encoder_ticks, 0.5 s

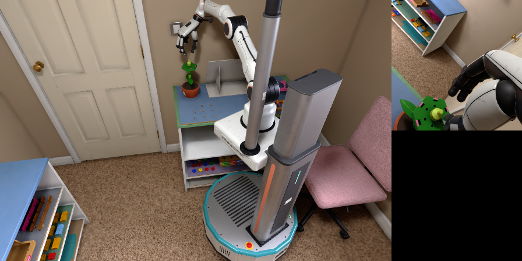R joints 13 52 43 4 106 -130, 764 -21 1096, 1 1 -100, 16 99 1, 35, tips 21 38 177, 34 94 178, 9 95 178, -14 57 94, -30 55 84. Torso joints 576. Base. Camera -574 730 1766, 64 -37 -67, -53 -85 -4
2192,2642,2533,2090,3258,569,35,21,38,177,34,94,178,9,95,178,-14,57,94,-30,55,84,576,0,0,2048

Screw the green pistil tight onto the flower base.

2186,2724,2459,2040,3333,457,35,21,38,177,34,94,178,9,95,178,-14,57,93,-30,55,84,576,0,0,2048
